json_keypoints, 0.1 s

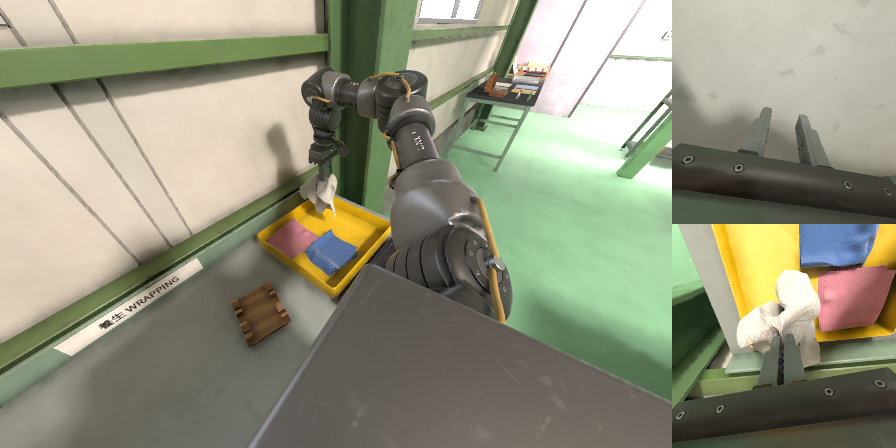R 508 -648 215, 8 -1 -100, -1 100 -1, 3. L 394 386 182, 0 0 -100, 47 88 0, 31. Base. Head -58 42. Camera 95 -72 625, 39 -63 -67, -85 -53 0
{"right": {"points": [497.9, -646.2, 334.4, 508.1, -659.3, 215.0, 507.8, -636.2, 214.7]}, "left": {"points": [393.8, 385.5, 302.0, 406.3, 408.2, 182.1, 382.4, 363.6, 181.8]}, "base": [0.0, 0.0, 0.000], "head": [-1.012, 0.731]}

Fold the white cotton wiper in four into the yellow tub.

{"right": {"points": [500.3, -621.7, 357.2, 519.3, -632.1, 238.7, 516.4, -612.3, 238.2]}, "left": {"points": [393.7, 386.2, 301.7, 406.2, 408.8, 181.8, 382.4, 364.1, 181.6]}}
